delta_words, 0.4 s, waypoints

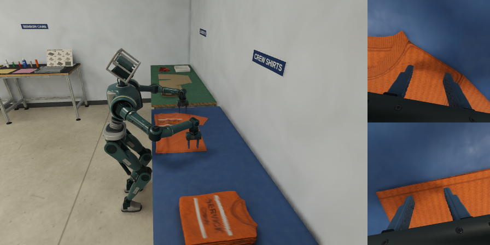R 82 921 1327, 0 100 0, -99 0 -14, 56. L -1 921 1941, 0 100 0, 99 0 13, 56. Base. Camera 1756, 1 47 88, 100 -1 0

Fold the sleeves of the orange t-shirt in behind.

R down 21 away 1 tipaway 0 L left 1 down 20 tipaway 0 B500500500
